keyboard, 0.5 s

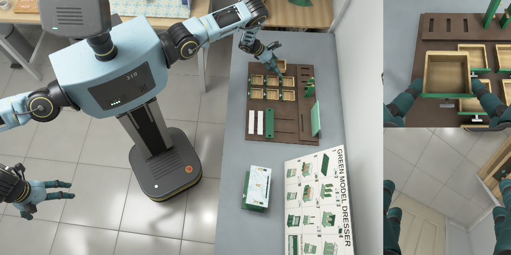R -494 823 148, 0 100 0, 89 0 46, 112, tips 19 -66 131, 19 66 131, -19 66 131, -19 -66 131. L 346 1154 869, 76 64 -8, -11 1 -99, 112, tips 19 92 115, 19 -92 115, -19 -35 132, -19 35 133. Base. Camera 1261, -7 91 42, 100 7 0

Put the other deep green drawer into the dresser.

L> a48 s104 e1
